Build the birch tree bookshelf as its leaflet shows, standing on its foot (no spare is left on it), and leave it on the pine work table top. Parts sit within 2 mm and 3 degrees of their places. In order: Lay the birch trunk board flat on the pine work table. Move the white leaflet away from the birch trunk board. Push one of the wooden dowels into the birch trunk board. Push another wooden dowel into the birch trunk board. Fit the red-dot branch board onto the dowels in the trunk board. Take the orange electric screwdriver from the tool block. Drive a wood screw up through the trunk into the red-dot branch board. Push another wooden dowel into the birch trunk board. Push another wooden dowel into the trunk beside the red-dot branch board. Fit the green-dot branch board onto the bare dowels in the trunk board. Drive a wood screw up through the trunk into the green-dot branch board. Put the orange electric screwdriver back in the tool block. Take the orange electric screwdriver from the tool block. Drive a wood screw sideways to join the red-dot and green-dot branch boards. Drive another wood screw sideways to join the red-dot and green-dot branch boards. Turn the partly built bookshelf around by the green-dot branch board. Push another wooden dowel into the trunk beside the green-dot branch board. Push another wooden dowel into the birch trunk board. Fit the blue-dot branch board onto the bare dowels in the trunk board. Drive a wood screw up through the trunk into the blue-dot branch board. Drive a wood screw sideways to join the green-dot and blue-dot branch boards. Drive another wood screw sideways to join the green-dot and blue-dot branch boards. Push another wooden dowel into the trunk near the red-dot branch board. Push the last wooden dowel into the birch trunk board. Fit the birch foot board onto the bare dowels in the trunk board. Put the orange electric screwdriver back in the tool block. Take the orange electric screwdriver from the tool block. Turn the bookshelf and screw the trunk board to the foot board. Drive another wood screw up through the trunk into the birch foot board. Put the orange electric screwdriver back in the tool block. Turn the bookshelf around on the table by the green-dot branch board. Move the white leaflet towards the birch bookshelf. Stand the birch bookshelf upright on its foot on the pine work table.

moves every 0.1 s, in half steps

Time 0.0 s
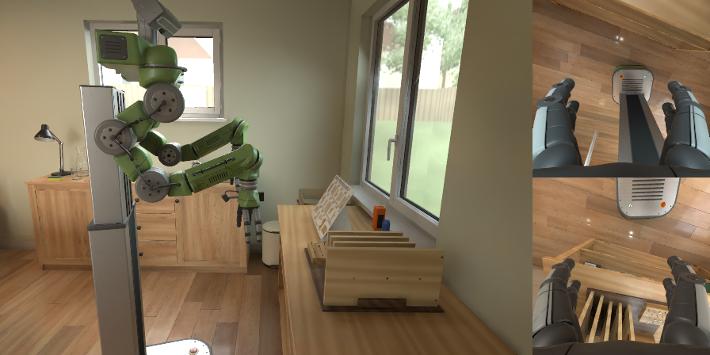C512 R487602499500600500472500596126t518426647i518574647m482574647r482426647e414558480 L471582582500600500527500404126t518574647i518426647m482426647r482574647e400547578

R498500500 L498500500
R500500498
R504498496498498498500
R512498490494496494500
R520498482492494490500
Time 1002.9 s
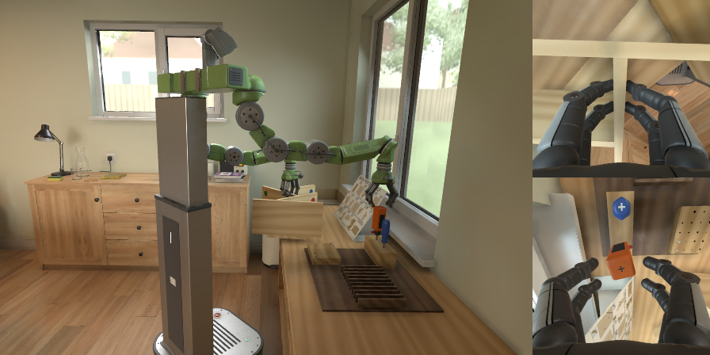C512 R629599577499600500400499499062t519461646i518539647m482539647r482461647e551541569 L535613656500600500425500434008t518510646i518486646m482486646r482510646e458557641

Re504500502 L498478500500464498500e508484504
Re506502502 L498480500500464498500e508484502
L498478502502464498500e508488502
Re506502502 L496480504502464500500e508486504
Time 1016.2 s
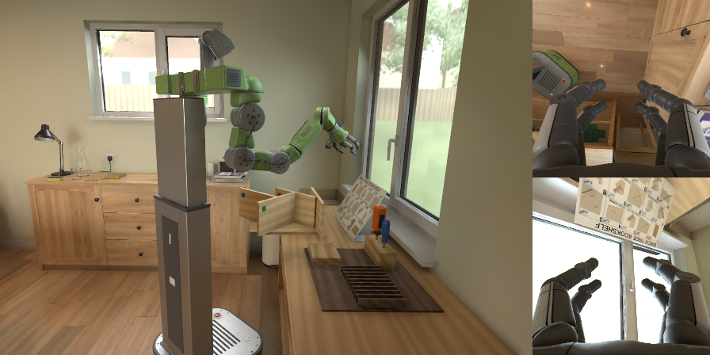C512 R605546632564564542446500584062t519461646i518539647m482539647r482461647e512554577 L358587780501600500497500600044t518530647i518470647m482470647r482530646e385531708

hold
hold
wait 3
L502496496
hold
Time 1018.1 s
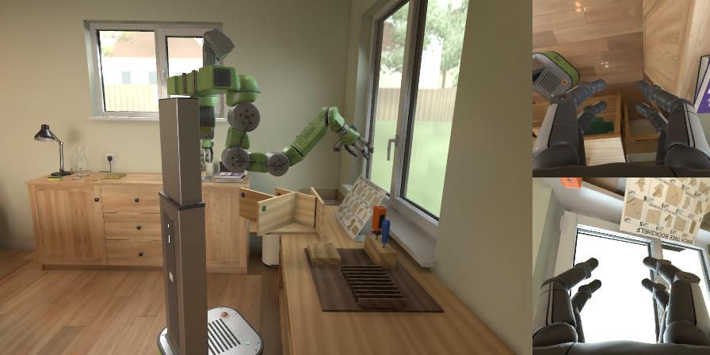C512 R613546597572564527464500593062t519461646i518539647m482539647r482461647e511554566 L402587794500600499519500598044t518530647i518470647m482470647r482530646e410531718

B506503436
B507503431
B508504427
B508504424
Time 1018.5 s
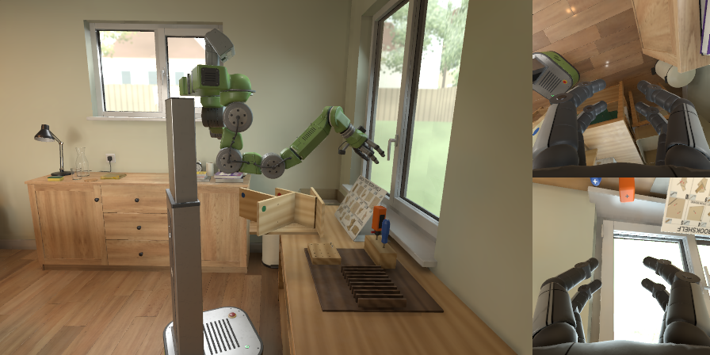C512 R613546564576564512484500599062t519461646i518539647m482539647r482461647e507554553 L447587799500600499538500592044t518530647i518470647m482470647r482530646e438531723

B508504421
B509504418
B509504415
B509504414
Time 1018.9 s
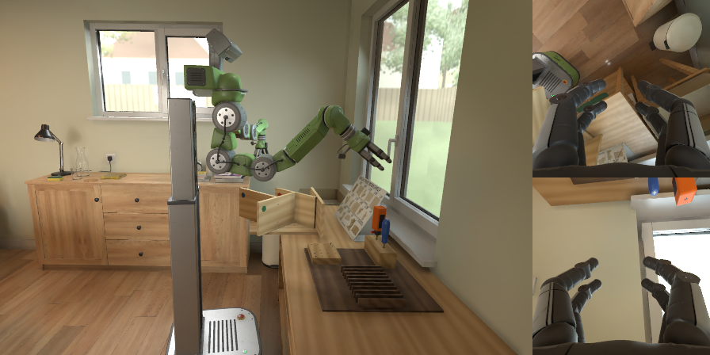C512 R605546524577564493509500600062t519461646i518539647m482539647r482461647e500554540 L501587793500600499560501580044t518530647i518470647m482470647r482530646e473531721

B509504413
L496496496 B509504413
B509504413
B509504414
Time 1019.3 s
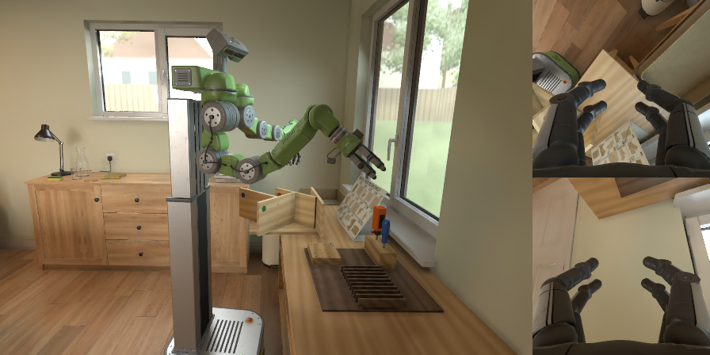C512 R589546491573564477531500595062t519461646i518539647m482539647r482461647e488554529 L547587776500600499576501565044t518530647i518470647m482470647r482530646e508531710

B509504415
B509504417
B509504420
B508504423
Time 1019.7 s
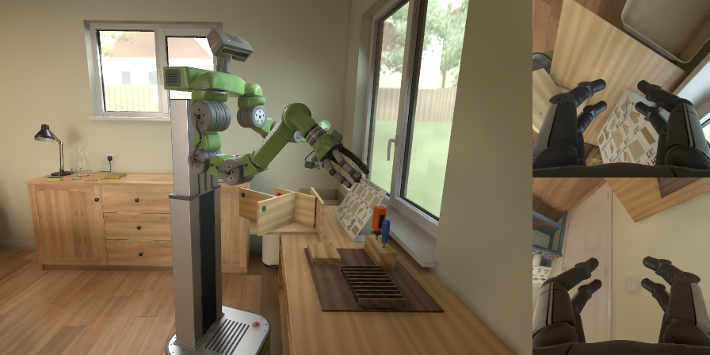C512 R560546456564564458555500583062t519461646i518539647m482539647r482461647e475554521 L597587742500600499591501542044t518530647i518470647m482470647r482530646e539531692

B507504427
B507503431
B507503435
B506503440
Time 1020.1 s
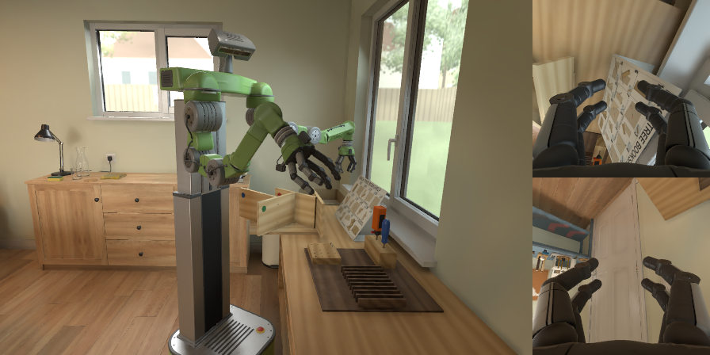C512 R534546437554564446571500571062t519461646i518539647m482539647r482461647e463554517 L627587710500600499597501523044t518530647i518470647m482470647r482530646e560531671

B506503446
B505503452
B504502458
B504502464
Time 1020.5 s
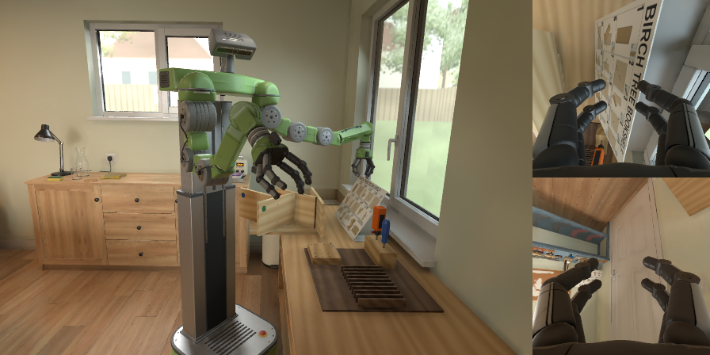C512 R514546426546564439580500560062t519461646i518539647m482539647r482461647e454554516 L643587684499600500600501510044t518530647i518470647m482470647r482530646e572531654

B503502471
B502501479
B501500486
B501500492
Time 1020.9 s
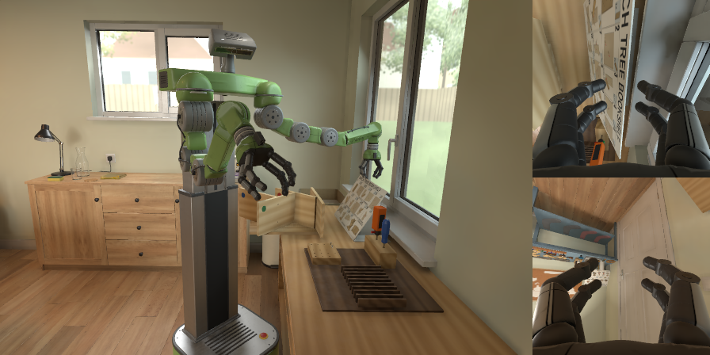C512 R505546423543564436583500556062t519461646i518539647m482539647r482461647e449554515 L649587673499600500600501504044t518530647i518470647m482470647r482530646e577531645

hold
hold
hold
hold
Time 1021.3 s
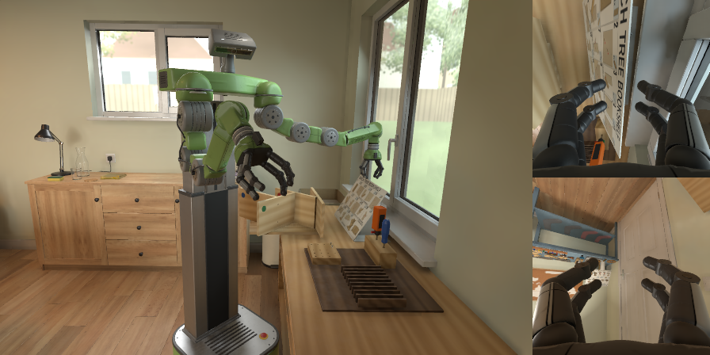C512 R504546423543564436583500555062t519461646i518539647m482539647r482461647e449554515 L649587672500600500600500504044t518530647i518470647m482470647r482530646e578531645

hold
L496498498
L496498490
L496500482500502498500
L498500478500504498500
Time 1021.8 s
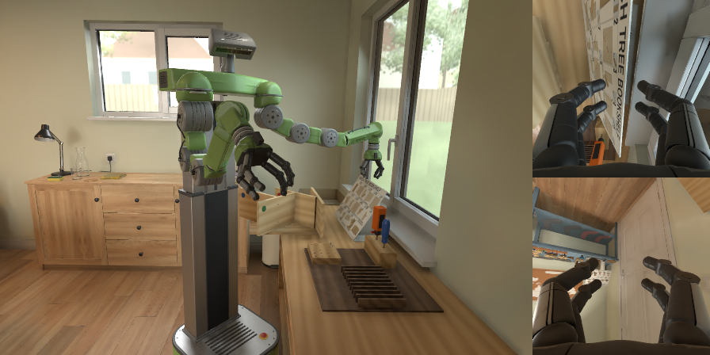C512 R504546423543564436583500555062t519461646i518539647m482539647r482461647e449554515 L649587671500600500600500503044t518530647i518470647m482470647r482530646e577533644

L498500482
hold
hold
L496498500
hold
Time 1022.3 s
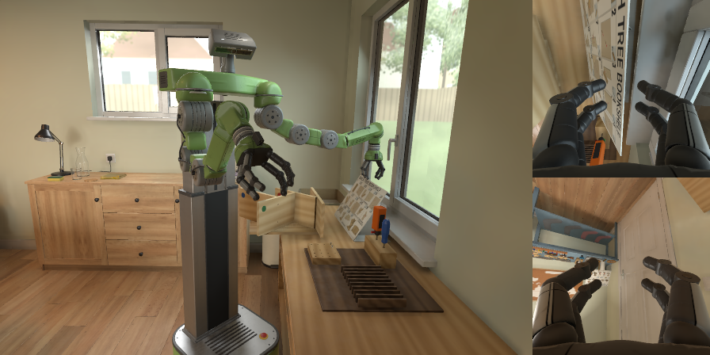C512 R504546423543564436583500556062t519461646i518539647m482539647r482461647e449554515 L650587668500600500600500502044t518530647i518470647m482470647r482530646e577534643

L496500498
L494506498
L494516498
L494522500
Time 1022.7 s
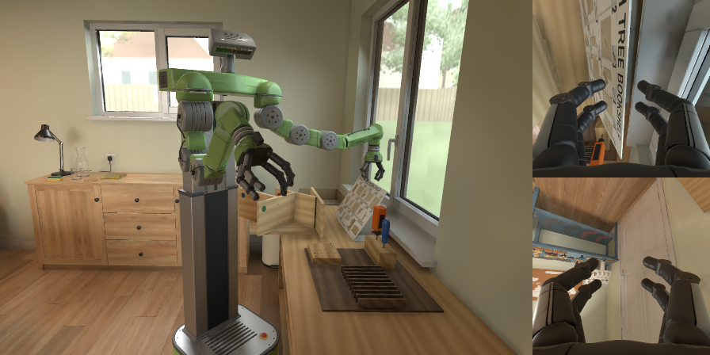C512 R504546423543564436583500556062t519461646i518539647m482539647r482461647e449554515 L649590668500600500600500502044t518530647i518470647m482470647r482530646e577535642

L494526500
L496526500
L496524500502500500500
L496520500
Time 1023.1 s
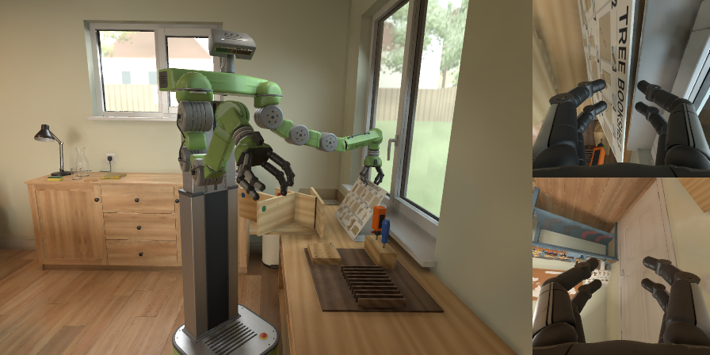C512 R504546423543564436583500556062t519461646i518539647m482539647r482461647e449554515 L649596668500600500600500502044t518530647i518470647m482470647r482530646e576537642

L496516498
L496512500
L496508500
hold
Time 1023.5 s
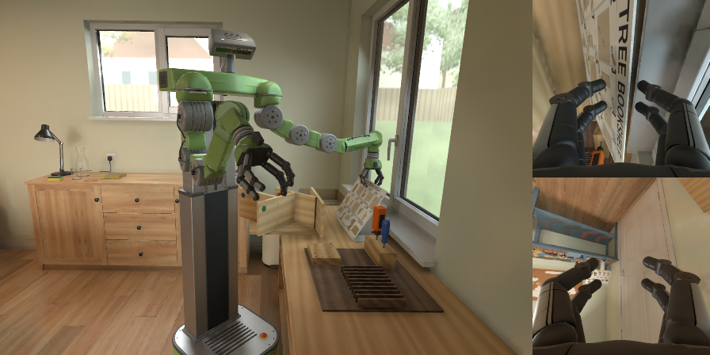C512 R504546423543564436583500556062t519461646i518539647m482539647r482461647e449554515 L649599668500600500600500502044t518530647i518470647m482470647r482530646e576538642

hold
Lt500497500i500503500m500504500r500498500
Lt500495500i500506500m500506500r500495500
hold
Lt500495500i500506500m500506500r500495500
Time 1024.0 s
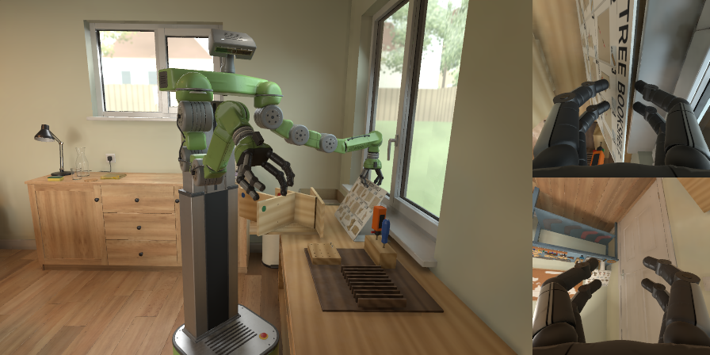C512 R504546423543564436583500556062t519461646i518539647m482539647r482461647e449554515 L649599668500600500600500502036t518526647i518475647m482475647r482527646e576539642

Lt500495500i500506500m500506500r500496500
Lt500495500i500506500m500506500r500496500
Lt500495500i500506500m500506500r500496500
Lt500495500i500506500m500506500r500496500
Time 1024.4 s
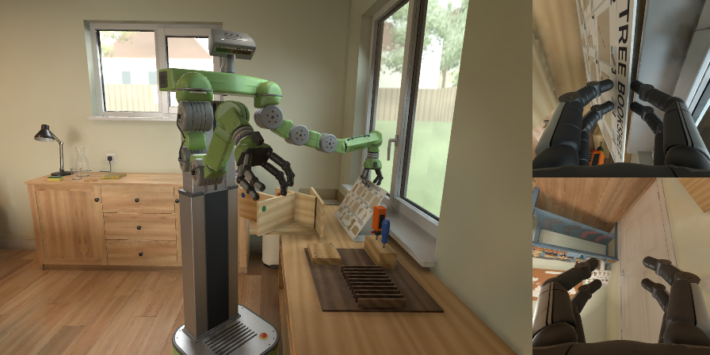C512 R504546423543564436583500556062t519461646i518539647m482539647r482461647e449554515 L649599668500600500600500502022t518519647i518482647m482482647r482522646e576539642

Lt500495500i500506500m500506500r500496500
Lt500495500i500506499m500506499r500496500
Lt500495500i500506499m500506499r500496500
Lt500495500i500505500m500506500r500496500
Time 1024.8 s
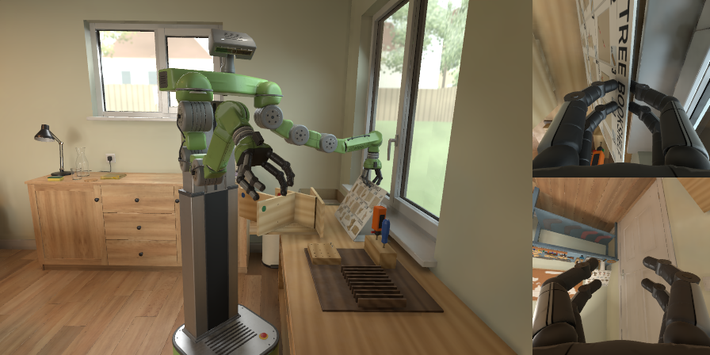C512 R504546423543564436583500556062t519461646i518539647m482539647r482461647e449554515 L649599668500600500600500502009t518513647i518488646m482488647r482517646e576539642

Lt500495500i500505500m500501500r500496500
Lt500495500i500499500m500499500r500496500
Lt500495500r500496500
Lt501500500r500496500
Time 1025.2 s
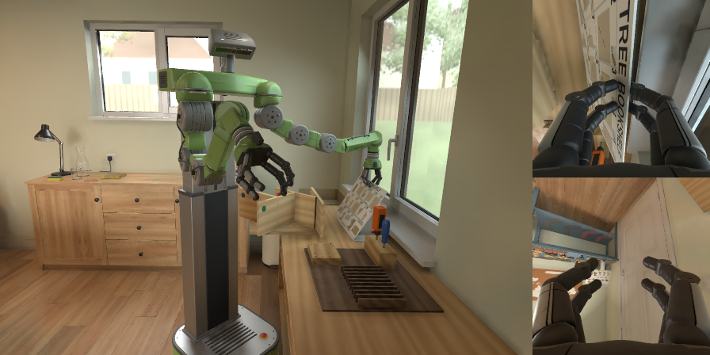C512 R504546423543564436583500556062t519461646i518539647m482539647r482461647e449554515 L649598668500600500600500502005t518508647i518488647m482487647r482513646e576539642

Lr500496500
Lt500502500r500496500
Lr500495500
Lr500495500
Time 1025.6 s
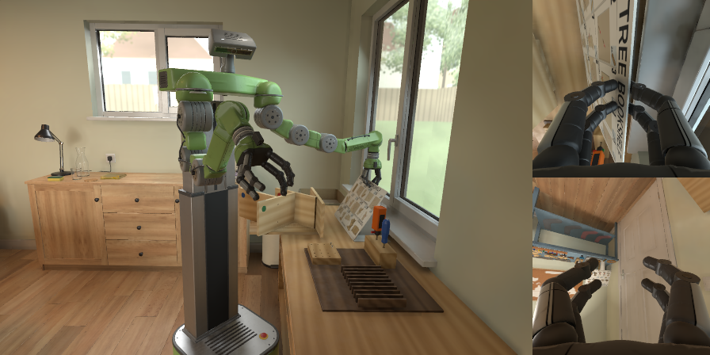C512 R504546423543564436583500556062t519461646i518539647m482539647r482461647e449554515 L649598668500600500600500502007t518510647i518487647m482487647r482509646e576539642

Lr500495500
Lt500492496i500511495m500512495r500490495
Lt500484492i500523489m500524489r500479488
Lt500478488i500531482m500532481r500471480
Lt500480489i500529483m500530482
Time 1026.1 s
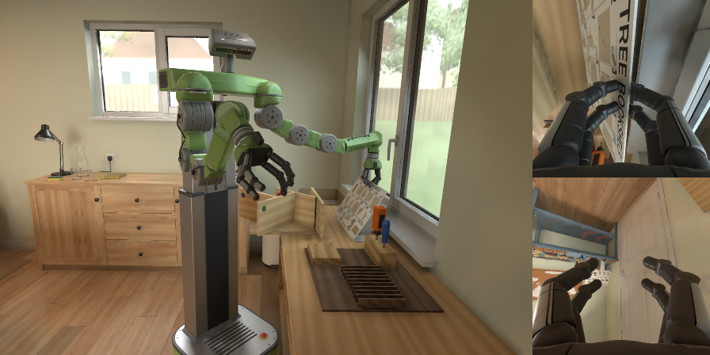C512 R504546423543564436583500556062t519461646i518539647m482539647r482461647e449554515 L649599668500600500600500502001t518507645i518490645m482490646r482506646e576539642

Li500528484m500529483
hold
hold
hold
L500498498
